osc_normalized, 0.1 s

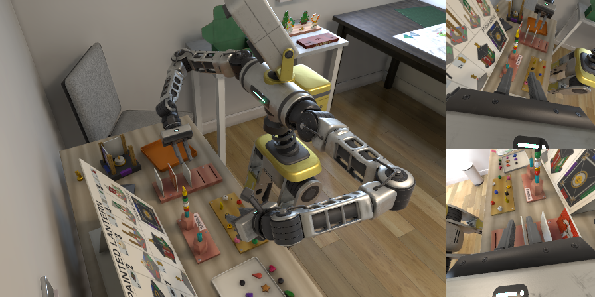R 366 -74 127, 1 82 -57, 100 0 1, 24. L 379 341 262, 13 -80 -58, -99 -16 0, 32. Base. Camera 678 885 1003, -34 -69 -64, -89 45 -1

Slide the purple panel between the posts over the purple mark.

[-0.001, 0.000, -0.007, 0.003, 0.005, 0.001, 0.56, 0.000, 0.000, 0.000, 0.000, 0.000, 0.000, 0.42, 0.000, 0.000, 0.000]
